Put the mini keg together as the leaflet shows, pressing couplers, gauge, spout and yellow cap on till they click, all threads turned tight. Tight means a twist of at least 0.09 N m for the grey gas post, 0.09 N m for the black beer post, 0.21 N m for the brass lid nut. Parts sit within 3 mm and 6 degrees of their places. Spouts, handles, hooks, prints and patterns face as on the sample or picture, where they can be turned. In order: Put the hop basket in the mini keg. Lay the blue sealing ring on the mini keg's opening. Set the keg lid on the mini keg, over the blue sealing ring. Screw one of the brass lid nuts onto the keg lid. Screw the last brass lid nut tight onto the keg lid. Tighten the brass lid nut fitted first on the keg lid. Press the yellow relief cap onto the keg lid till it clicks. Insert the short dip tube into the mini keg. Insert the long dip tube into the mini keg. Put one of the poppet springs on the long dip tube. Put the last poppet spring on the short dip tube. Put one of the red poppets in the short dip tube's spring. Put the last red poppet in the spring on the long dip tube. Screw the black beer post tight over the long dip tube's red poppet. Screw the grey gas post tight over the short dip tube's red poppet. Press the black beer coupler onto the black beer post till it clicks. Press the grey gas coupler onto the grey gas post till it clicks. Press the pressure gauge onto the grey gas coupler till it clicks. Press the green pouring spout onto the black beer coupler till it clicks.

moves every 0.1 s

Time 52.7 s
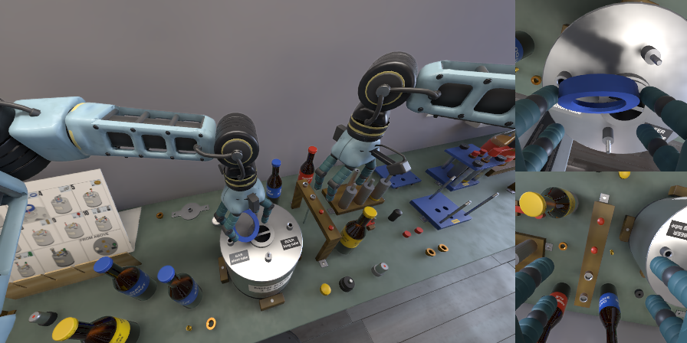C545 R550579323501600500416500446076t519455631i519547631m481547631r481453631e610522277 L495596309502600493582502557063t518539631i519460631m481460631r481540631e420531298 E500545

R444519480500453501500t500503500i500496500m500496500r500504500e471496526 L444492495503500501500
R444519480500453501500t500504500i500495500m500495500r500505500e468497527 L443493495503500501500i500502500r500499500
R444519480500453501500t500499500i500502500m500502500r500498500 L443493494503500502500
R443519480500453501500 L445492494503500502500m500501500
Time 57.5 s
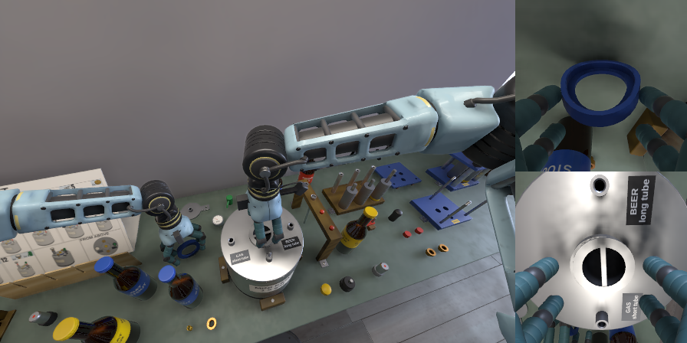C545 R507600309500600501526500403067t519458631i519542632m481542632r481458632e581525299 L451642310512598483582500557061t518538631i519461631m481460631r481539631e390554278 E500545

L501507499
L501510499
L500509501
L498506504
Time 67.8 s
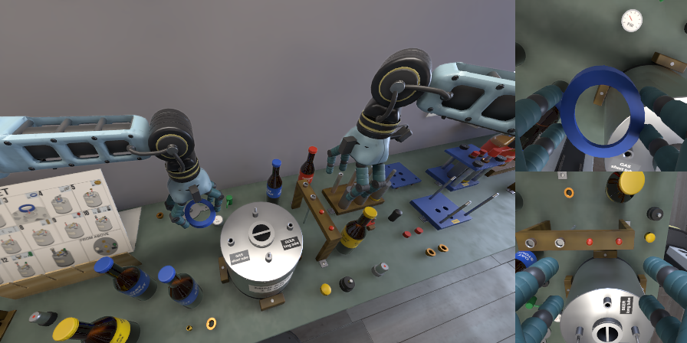C545 R558577326499600500526500403067t519458631i519542631m481541631r481458631e616529275 L470597317497600499582503557062t518538631i519460631m481461631r481540631e402532287 E500545

R539486511 L566485485498501501500
R527491508 L566487485499501501500
R514495504 L566490485499500501500
L560502486499500501500e559496519
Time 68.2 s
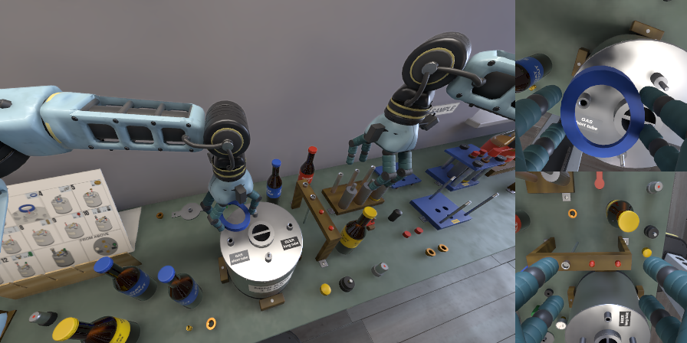C545 R569573329500600500526500403067t519458631i519542631m481541631r481458631e619531272 L492592312494600497583507556062t518538631i519460631m481461631r481540631e421527297 E500545

L550520488e551505516
L535532492e538511512
L520535495e523514509
L508528498500500499500
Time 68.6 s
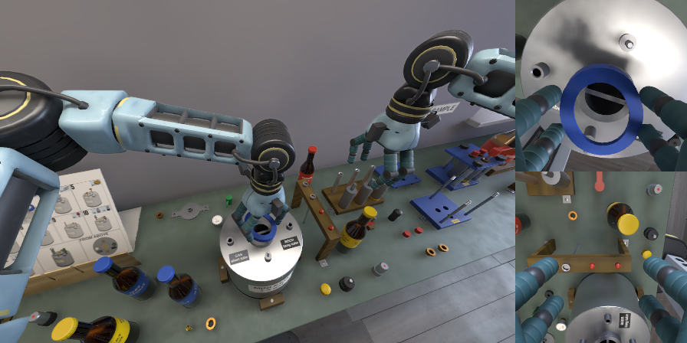C545 R569573329500600500526500403067t519458631i519542631m481541631r481458631e618531272 L506600309493600496583508556062t518538631i519460631m481461631r481540631e436529302 E500545

hold
hold
hold
hold
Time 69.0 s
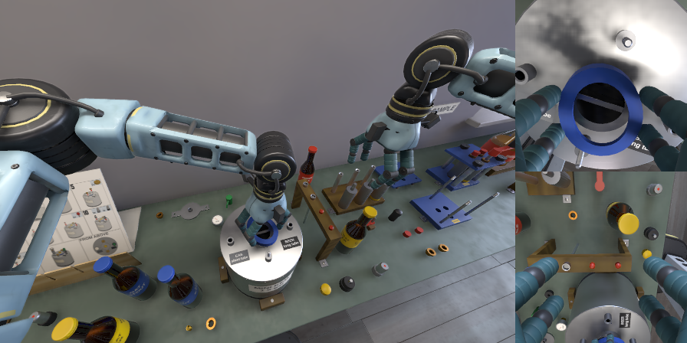C545 R569573329500600500526500403067t519458631i519542631m481541631r481458631e619531272 L507604309493600496583508556062t518538631i519460631m481461631r481540631e437531302 E500545

L499500499
hold
R498499499 L498500499
R497499499 L497500499
Re498496501
L498500499
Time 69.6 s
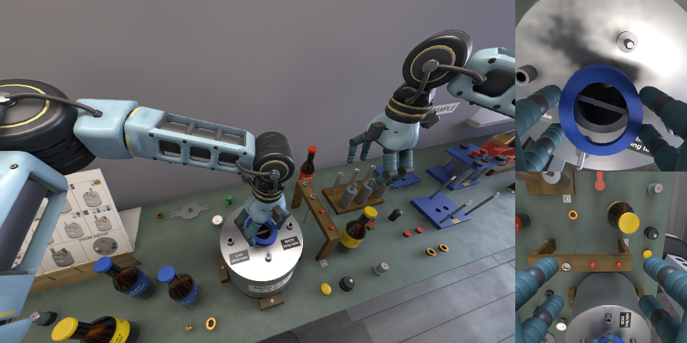C545 R569573329500600500526500403067t519458631i519542631m481541631r481458631e618530272 L507604309493600496583508556062t518538631i519460631m481461631r481540631e436531302 E500545

hold
hold
hold
L499503499501500499500
L498506499502500498500
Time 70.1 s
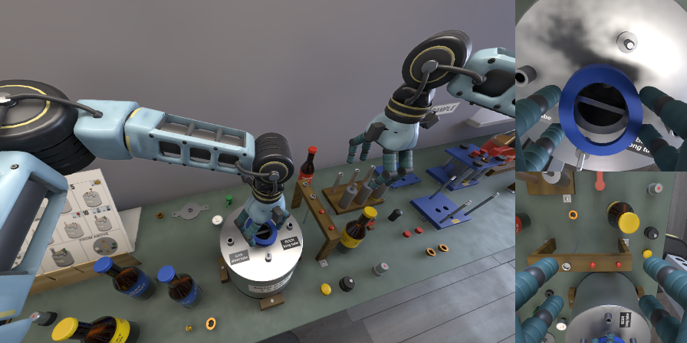C545 R569573329500600500526500403067t519458631i519542631m481541631r481458631e618530272 L507605309494600497583507556062t518538631i519460631m481461631r481540631e436531302 E500545

L498508499
L498507499
L499505499
hold
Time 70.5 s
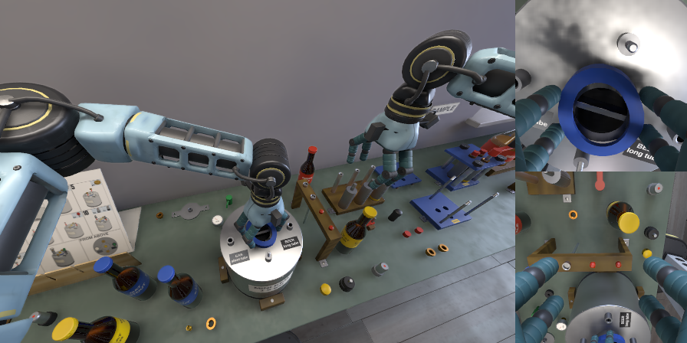C545 R569573329500600500526500403067t519458631i519542631m481541631r481458631e618530272 L507607309495600498583505556062t518538631i519460631m481461631r481540631e436532303 E500545

Lt500502500i500498500m500499500r500502500
Lt500507500i500494500m500494500r500505500
Lt500510500i500491500m500491500r500508500
Lm500492500
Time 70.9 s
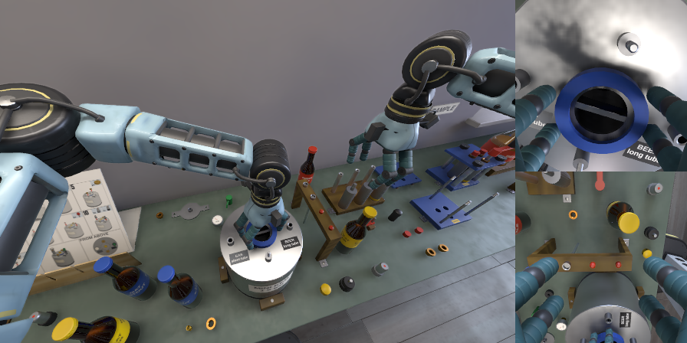C545 R569573329500600500526500403067t519458631i519542631m481541631r481458631e618530272 L507607309495600498583505556076t518546631i519454631m481455631r481546631e436532303 E500545

hold
hold
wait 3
L499488499
L498475499t500494500i500505500m500505500r500494500
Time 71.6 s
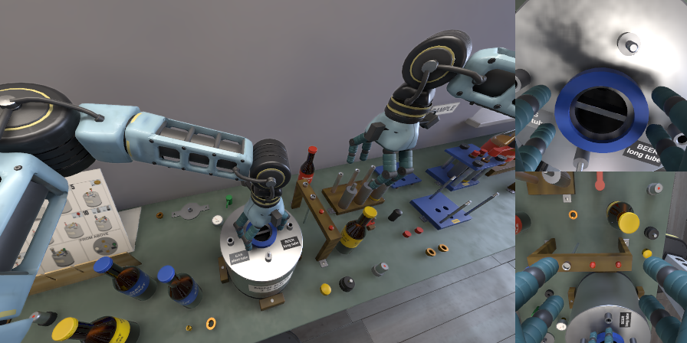C545 R569573329500600500526500403067t519458631i519542631m481541631r481458631e618530272 L507606309495600498583505556081t518548631i519451631m481451631r481548631e436532302 E500545

L496459501500497500500t500488500i500511500m500511500r500488500
L492451504500493500500t500488500i500511500m500511500r500488500
L480457513499481499500t500488500i500511500m500511500r500488500
L468471522499469498500t500488500i500512500m500511500r500488500
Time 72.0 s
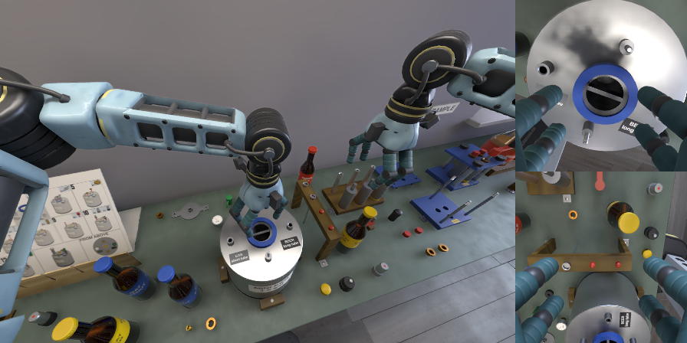C545 R569573329500600500526500403067t519458631i519542631m481541631r481458631e618530272 L504592311496600497578505563057t518535631i519462631m481462631r481536631e431526300 E500545

L459494529499460497500t500488500i500512500m500512500r500488500
L454514531499456497500t500495500i500511500m500512500r500493500e464506490
L453527532500455498500t500496500i500506500m500506500r500495500
L454533532500454498500t500499500i500502500m500502500r500498500
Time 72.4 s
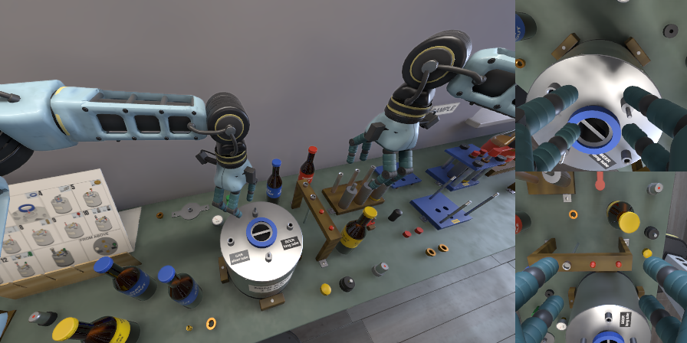C545 R569573329500600500526500403067t519458631i519542631m481541631r481458631e618530272 L490594321501600495539504592035t518525631i519475631m481475632r481526631e419527296 E500545

L454535532501454498500t500498499i500501499m500501499r500498499
L453535532501454497500t500499500i500501500r500499500
L453535532502455498500t500499500i500503500m500503500r500498500
L453535532502454498500i500502500m500502500
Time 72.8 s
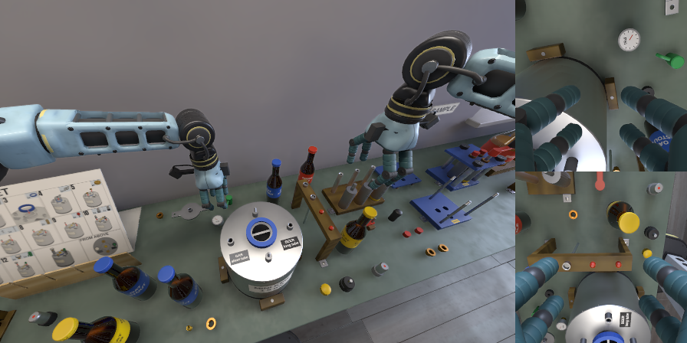C545 R569573329500600500526500403067t519458631i519542631m481541631r481458631e618530272 L474606333507600498485503599032t518523631i519476631m481476631r481524631e409533292 E500545

L454535532502454498500m500502500
L454535532503454498500m500501500e487513494
L454535532503454499500m500500501
L455535532504454499500m500499500
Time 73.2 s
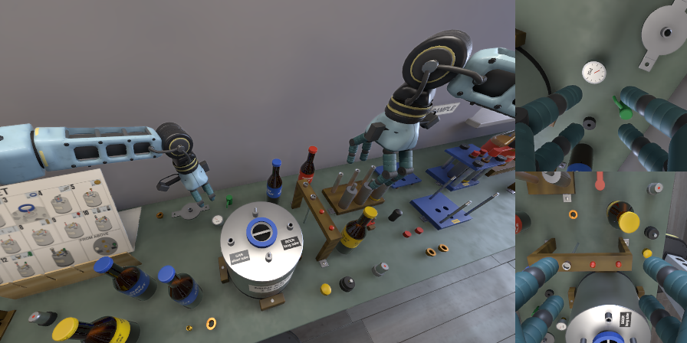C545 R569573329500600500526500403067t519458631i519542631m481541631r481458631e619530272 L459618344509600504436503577030t518523631i519477631m481477631r481523631e403538290 E500545

L455535533504454500500
L455534533504455500500
L456534531503456501500e502524506
L461534528503460501500
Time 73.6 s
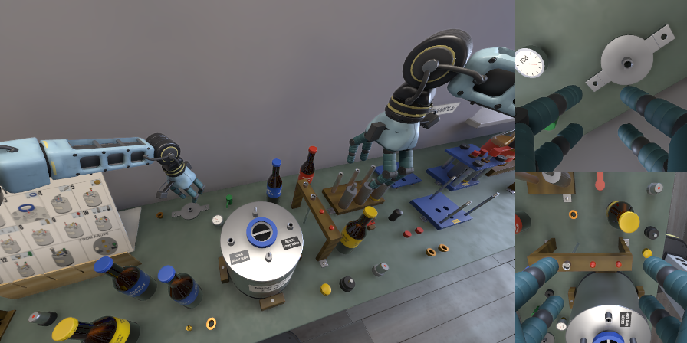C545 R569573329500600500526500403067t519458631i519542631m481541631r481458631e619530272 L445629354506599510408501539030t518523631i519477631m481476631r481523631e402544291 E500545

L473532520503471501500m500501500
L485528511502484501500
L495518504
L499509501501498500500
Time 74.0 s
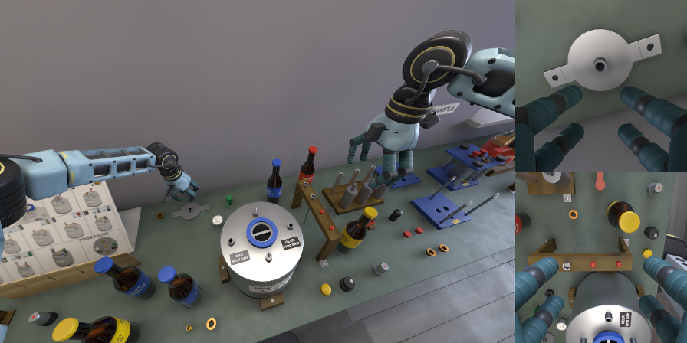C545 R569573329500600500526500403067t519458631i519542631m481541631r481458631e619530272 L436640361501599513400500507030t518523631i519477631m481477631r481523631e404551293 E500545

hold
hold
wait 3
L501499499
hold
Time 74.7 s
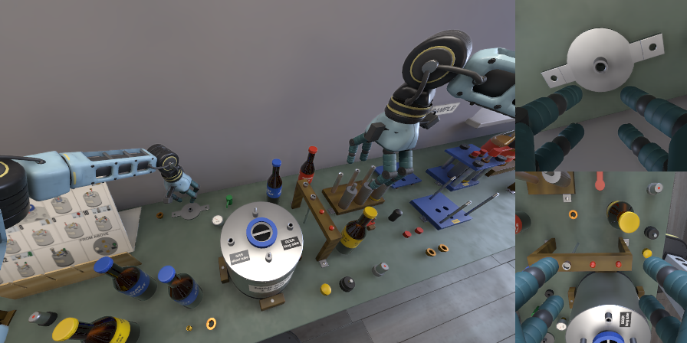C545 R569573329500600500526500403067t519458631i519542631m481541631r481458631e619530272 L436641361501599514400500507030t518523631i519477631m481477631r481523631e404551293 E500545

L501498499
hold
hold
hold
L500510498500498500500
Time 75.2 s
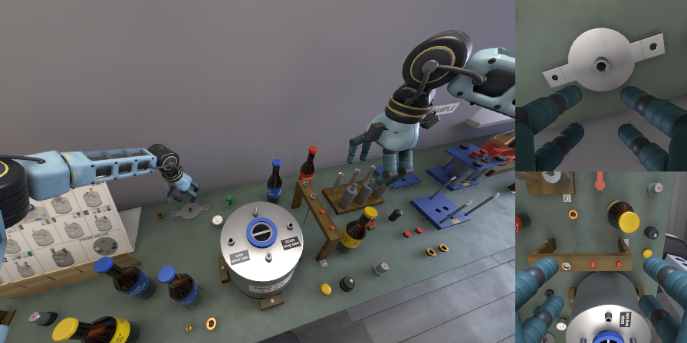C545 R569573329500600500526500403067t519458631i519542631m481541631r481458631e619530272 L436641361501599514400500507030t518523631i519477631m481477631r481523631e405551293 E500545

L499521498500496500500
L499530498500495500500
L499531498501495500500
L499528498
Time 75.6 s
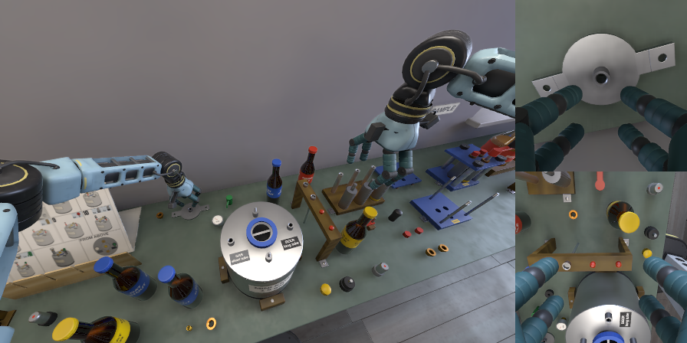C545 R569573329500600500526500403067t519458631i519542631m481541631r481458631e619530272 L436649361500599514400500502030t518523631i519477631m481477631r481523631e407555294 E500545

L500522498501498500500
L500513499
hold
L500501499
